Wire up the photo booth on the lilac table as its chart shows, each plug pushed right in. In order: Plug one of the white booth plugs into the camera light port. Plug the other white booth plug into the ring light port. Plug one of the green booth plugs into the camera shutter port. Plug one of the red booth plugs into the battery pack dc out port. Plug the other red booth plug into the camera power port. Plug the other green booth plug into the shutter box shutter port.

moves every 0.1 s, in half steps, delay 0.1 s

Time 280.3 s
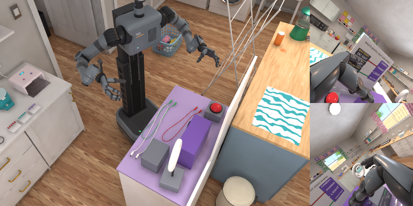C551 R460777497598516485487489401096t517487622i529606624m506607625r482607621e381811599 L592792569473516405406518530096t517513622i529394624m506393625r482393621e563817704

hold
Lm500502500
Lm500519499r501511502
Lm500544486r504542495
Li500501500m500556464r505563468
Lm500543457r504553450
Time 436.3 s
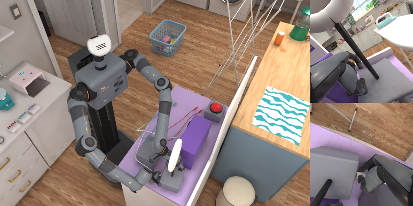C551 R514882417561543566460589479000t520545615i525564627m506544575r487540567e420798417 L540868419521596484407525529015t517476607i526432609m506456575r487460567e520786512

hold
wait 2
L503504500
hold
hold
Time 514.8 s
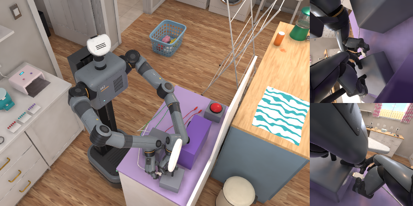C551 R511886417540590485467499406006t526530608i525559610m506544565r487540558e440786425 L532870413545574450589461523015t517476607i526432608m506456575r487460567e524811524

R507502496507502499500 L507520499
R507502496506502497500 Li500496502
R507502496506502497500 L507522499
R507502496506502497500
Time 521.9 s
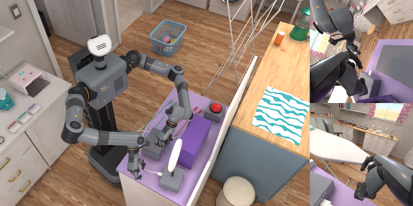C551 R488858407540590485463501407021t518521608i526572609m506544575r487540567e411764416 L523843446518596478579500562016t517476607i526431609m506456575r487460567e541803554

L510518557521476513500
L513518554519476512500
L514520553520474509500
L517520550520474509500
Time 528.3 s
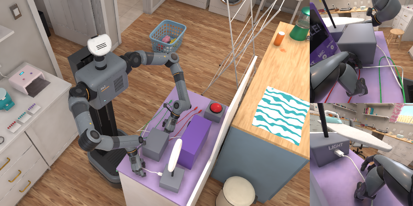C551 R490894426543590495497496400020t518521607i526572609m506544575r487540567e426786418 L520884499455587519506482598016t517476607i526431609m506456575r487460567e535810594

hold
hold
Li500499500
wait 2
R493500493
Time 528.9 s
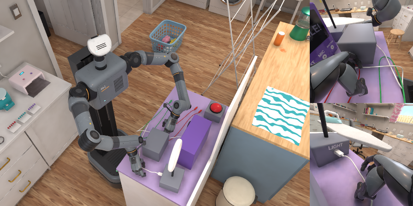C551 R490894426543590495497496400020t517521608i526572609m506544575r487540567e426786418 L520884499455587519506482598016t517476607i526431609m506456575r487460567e535810595

R488500487 Li500499500
R482500481 Li500500501
R477500478 Li500500501
R472502477 Li500501500
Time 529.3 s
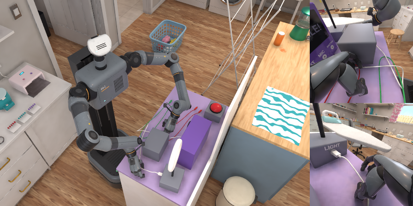C551 R488894424543590495497496400020t517521608i526572609m506544575r487540567e424785417 L520884499455587519506482598016t517476607i526431609m506456575r487460567e535810595

R472502474 Li500500499
R474500475
R475500480
R479502481
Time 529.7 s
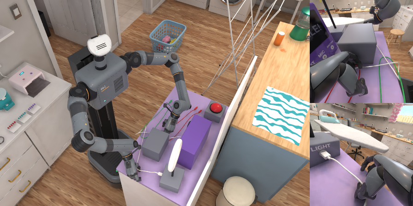C551 R482894418543590495497496400021t517521608i526572609m506544575r487540567e419783415 L520884498455587519506482598015t517476607i526432609m506456575r487460567e535810595

R485502484
R490500493
hold
Li500499501
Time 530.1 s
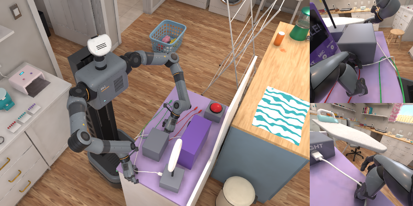C551 R479894415543590495497496400021t518521608i526572609m506544575r487540567e415782414 L520884498455587519506482598015t517476607i526432608m506456575r487460567e535810595

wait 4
R500502500
hold
hold
hold
R499500499 L497500494
R497500497 L493500490
R497500497 L492500488i500499500
R496500496 L491500484
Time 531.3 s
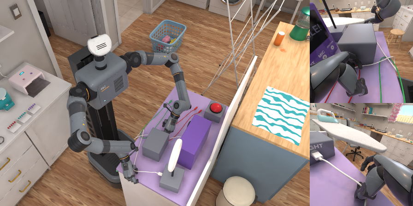C551 R479894416543590495497496400020t517521608i526572609m506544575r487540567e415782414 L520884498454587518506482598015t517476607i526433609m506456575r487460567e535810594

R495500494 L488500481i500496500
R493500493 L485502478
R495500491 L484502477i501493500
R499504496 L497500497503502500500i501492500 B500500500
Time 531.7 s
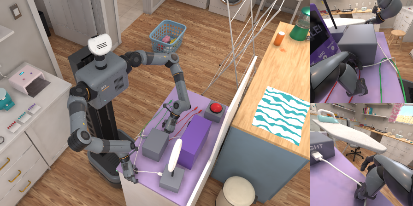C551 R479893416542590495497496400020t517521608i526572609m506544575r487540567e415782414 L520884497454587517505483598013t517476607i525436608m506456575r487460567e535811594

Rt499499500 Li501490501
R499502499
hold
hold
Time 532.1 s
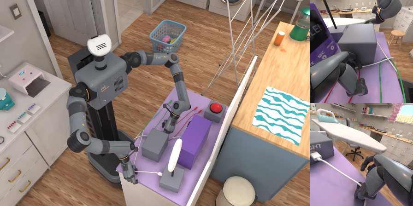C551 R479894415543590495497496400021t517521608i526572609m506544575r487540567e415782414 L520884497454587517505483598016t517476607i526431609m506456575r487460567e535811594

hold
L496498493503502497500
R497500497 L493496490
R496500496t500501499 L492496486i500497501
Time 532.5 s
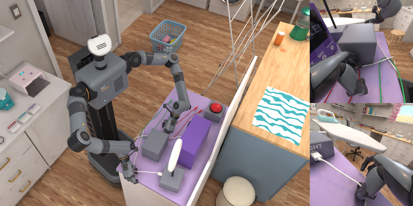C551 R479893415543590495497496400021t517520608i526572609m506544575r487540567e415782414 L520884497454587518505482598016t517476607i526430609m506456575r487460567e535810594

R495498494 L489496483i500497501
R495500494 L488496481i500497501
R495500494 L486494480501504499500
R493500493 L485494478
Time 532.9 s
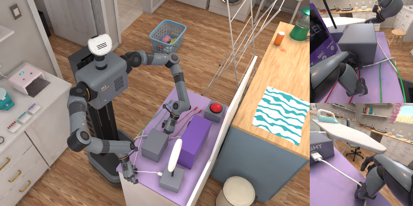C551 R479893415542590495497496400020t517521607i526572609m506544575r487540567e414781414 L520884496454587518504482598015t517476607i526432609m506456575r487460567e535811593

R493500493t500500501 L485494478
R493500493 L482494478
R492500494t500499501 L482494478i501494500
R492500494 L484494477i501493500
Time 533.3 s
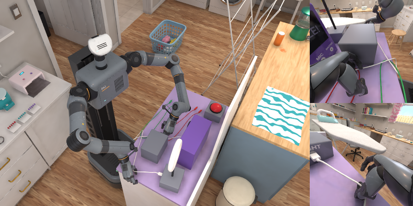C551 R478893414542590495497496400020t518521607i526572609m506544575r487540567e414781414 L519883494454587518504482598014t517476607i526434609m506456575r487460567e536811591

R493500493t499499500 L484494477
R495500494 L482494478i501492500
R496500496 L482494478
R496500496 L484494477i501492501
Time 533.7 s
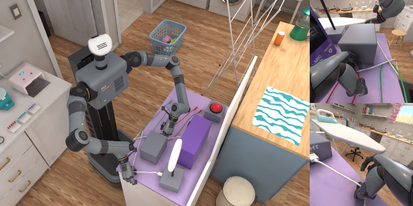C551 R477893413542590495497496400021t518521608i526572609m506544575r487540567e413780414 L517883492454587518504482598015t517476607i526433609m506456575r487460567e536812589

Li501492501
Rt498500499
hold
hold
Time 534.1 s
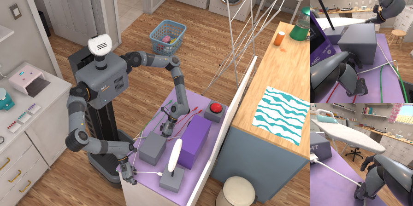C551 R477892413542590495497496400021t518521608i526572609m506544575r487540567e413780414 L516883490454587519505481598016t517476607i526431609m506456575r487460567e536812588

R497500500t498500500
Li500496500
L490494490
L489494486i500497500
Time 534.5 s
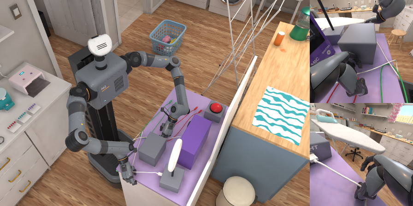C551 R477892413542590495497496400021t517521607i526572609m506544575r487540567e413780414 L516883490454587519505481598017t517476607i526429609m506456575r487460567e537812587

Rt499500500 L486494483
L485494481
L485496481i500497501
Rt500501500 L485496481
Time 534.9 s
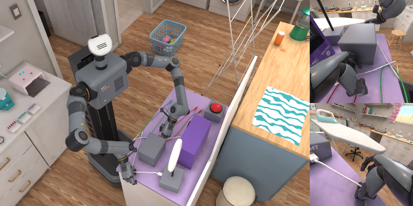C551 R477892413542590495497496400021t516521608i526572609m506544575r487540567e413780414 L515883489454587519505481598016t517476607i526431609m506456575r487460567e537813586

Rt500500499 L485496481
Rt500500499 L484496480
Rt500499500 L484496480
L482496478
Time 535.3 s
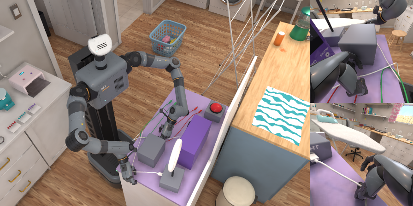C551 R477892413542590495497496400020t517522607i526572609m506544575r487540567e413780414 L514883487454587518504482598015t517476607i526432609m506456575r487460567e537813585

L484496477
L482496478i500494500
L482496478i501493500
L482496478
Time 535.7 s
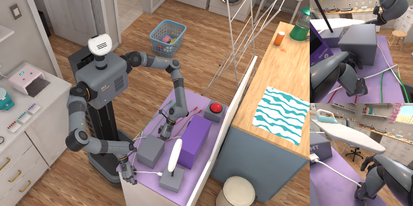C551 R477892413542590495497496400021t517521608i526572609m506544575r487540567e413780414 L513883485454587518504482598015t517476607i526433609m506456575r487460567e537814583

L482496478
L484494480i501493500
hold
Li501493500
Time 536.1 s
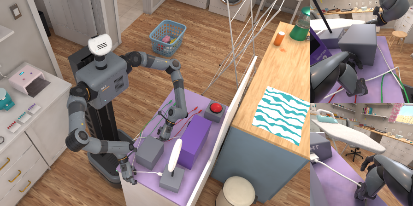C551 R477892413542590495497496400021t517521608i526572609m506544575r487540567e413780414 L512883482454587518504482598015t517476607i526432609m506456575r487460567e537815581

hold
hold
hold
Rt500501500 Li500496501
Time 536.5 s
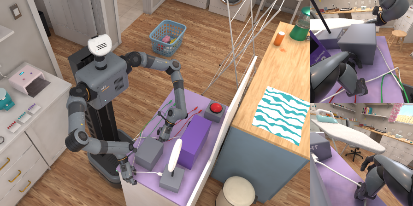C551 R477893413542590495497496400021t517521608i526572609m506544575r487540567e412780414 L511883482454587519505481598016t517476607i526430608m506456575r487460567e537815580

Rt500496500i501504500 L497492497
Rt500488506i501510505 L507486513
Rt499479512i501514512 L518476527i500498501
R499498501t499481512i500509511 L524464540500502500500i500502500
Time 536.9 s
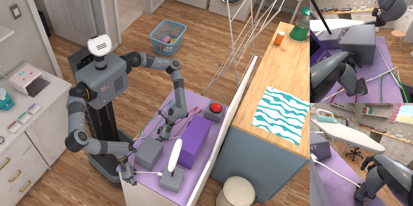C551 R476893413543590495497496400030t518514611i527579612m506544575r487540567e412780414 L512881484455587519506481598018t517476607i526427609m506456575r487460567e538814582

R501500504t499485508i500505507 L527452546500506500500i499504500
Ri500502503 L528456550499520496500i500504499
R503512503 L528464550497530494500
R503510503t496489500 L526474547500534494500
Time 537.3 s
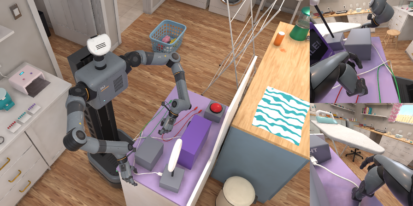C551 R476890412543590495497496400041t520508621i527587622m506544575r487540567e411779414 L518872494459589522515482597016t517476607i526430609m506456575r487460567e538807590

R501508504 L520482544502536493500i500501500
R498506504t495491499 L519486540500536494500
R497502503 L516492540502536496500
R494498500t495495499 L514494539502536496500
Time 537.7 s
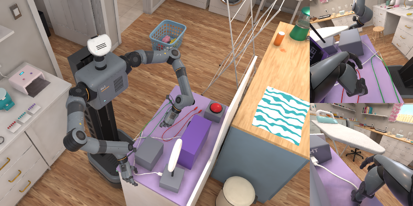C551 R477890412543590496497497400046t519503621i527588622m506544575r487540567e411779414 L522868503469590530536482591016t517476607i526431609m506456575r487460567e537802594

R496494498t496498499 L515496536502534496500
R496486498t497501499 L515496536502534496500
R496480498t501504500 L513498537500536497500
R497476497t502505501 L514500539500536497500
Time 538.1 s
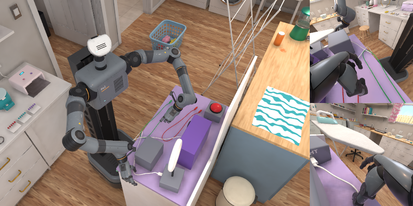C551 R476888412543590495497496400050t514499619i527588622m506544575r487540567e410777414 L526867513483591538561480577015t517476607i526432609m506456575r487460567e538800595

R499472499 L516502537501536499500
R497466500t502503501 L516502537501536499500
R499460501 L515502536501536499500
R500452503 L514502539501534499500
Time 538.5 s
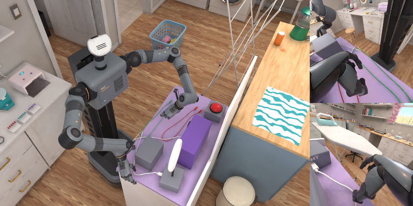C551 R475882412543590495497496400045t516504621i527588622m506544575r487540567e407773414 L530867521493591540578479560015t517476607i526432609m506456575r487460567e538799595

R503444506 L516504540501534499500
R504440504e481460509 L516506540503536500500
R506442503e479462509 L514506539501536501500
R508446503e477470508 L516506537501536501500
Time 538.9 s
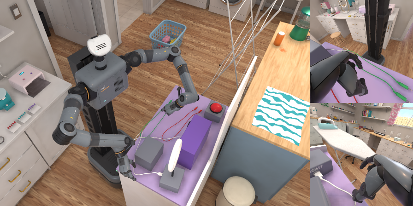C551 R476871413543590495497496400044t517505621i527588622m506544575r487540567e402765415 L533868529505591541591479536015t517476607i526432609m506456575r487460567e538797596

R506454503e480476508 L516506540501534501500
R506464503 L517508542501534501500
R503476503 L516512543503536503500
R501486501 L516516546504536502500
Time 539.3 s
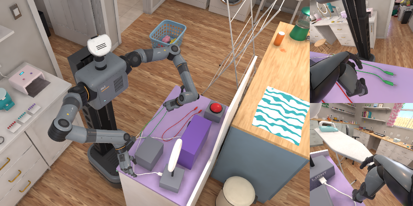C551 R478860413543590495497496400044t517505621i527588622m506544575r487540567e397760417 L538870539516591538598480507015t517476607i526432609m506456575r487460567e537796598

L516522549504534502500
L514530556504532504500
L513534557504528504500
L509532550501520501500
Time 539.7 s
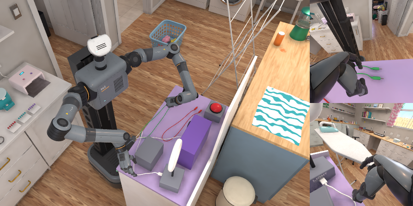C551 R478859414543590495497496400044t517505621i527588622m506544575r487540567e396759417 L541875549522591536597483484015t517476607i526432609m506456575r487460567e536795600

L503528538501512501500
L502514520501506501500
hold
L499500499
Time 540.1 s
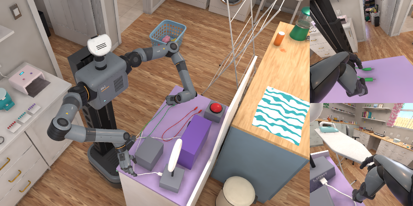C551 R478859414543590495497496400044t517505621i527588622m506544575r487540567e396759417 L542880557524591534595484473015t517476607i526432609m506456575r487460567e535794603

hold
hold
L490512515
L479524528
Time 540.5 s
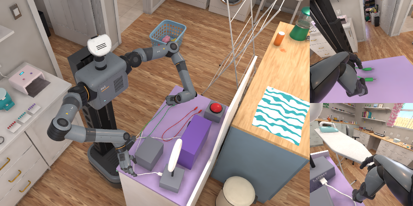C551 R478859414543590495497496400044t517505621i527588622m506544575r487540567e396759417 L542881558525591534595484474015t517476607i526432609m506456575r487460567e535794603

L474526533500498500500
L475526532
R500500500 L481528526
L484526518
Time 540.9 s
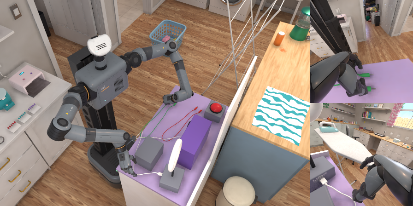C551 R478859414543590495497496400044t517505621i527588622m506544575r487540567e396759417 L536887565524591535595484474015t517476607i526432609m506456575r487460567e533793607

L491516508
L497506503
hold
hold
L501500501499498499500
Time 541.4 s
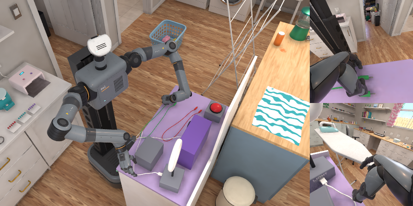C551 R478859414543590495497496400044t517505621i527588622m506544575r487540567e396759417 L535890566524591535595484474015t517476607i526432609m506456575r487460567e532794608

L504504502
L504508502500498500500
L501510501
L500510500
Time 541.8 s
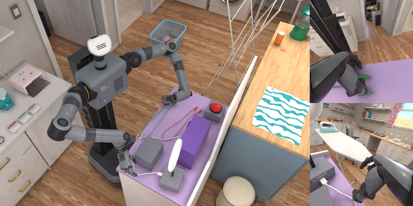C551 R478859414543590495497496400044t517505621i527588622m506544575r487540567e396759417 L535891567524591535596484476015t517476607i526432609m506456575r487460567e532795608

L500510500
L500510500
L500512500
L500512500
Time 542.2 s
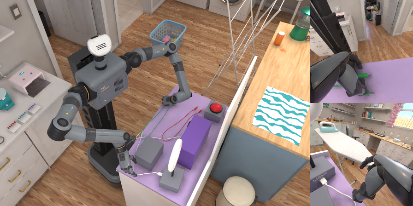C551 R478859414543590495497496400044t517505621i527588622m506544575r487540567e396759417 L535893567524591535596484476015t517476607i526432609m506456575r487460567e532796607

L500500500t500499501
hold
hold
hold
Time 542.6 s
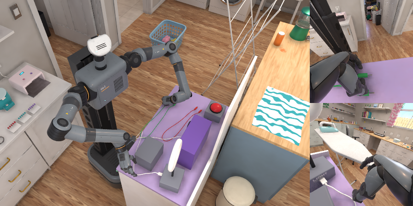C551 R478859414543590495497496400044t517505621i527588622m506544575r487540567e396759417 L535893567524591535596484476015t517476608i526432609m506456575r487460567e532796607

hold
hold
hold
Lt500496499i500503500
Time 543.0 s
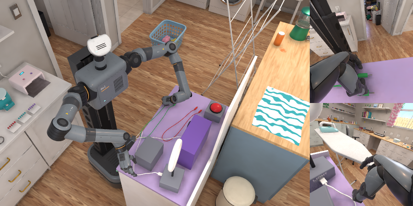C551 R478859414543590495497496400044t517505621i527588622m506544575r487540567e396759417 L535893567524591535596484476015t517476608i526432609m506456575r487460567e532796607

Lt500495499i500505500
hold
Li500505500
Li499505500
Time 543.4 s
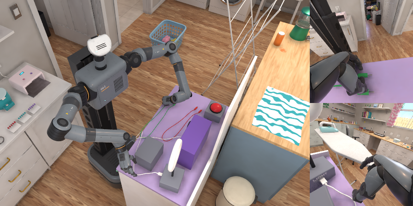C551 R478859414543590495497496400044t517505621i527588622m506544575r487540567e396759417 L535893567524591535596484476009t518472607i525436609m506456575r487460567e532796607

Lt499498500i499505500
Lt499498500i499505500
Lt500497500i500505500
Lt500497500i500505500
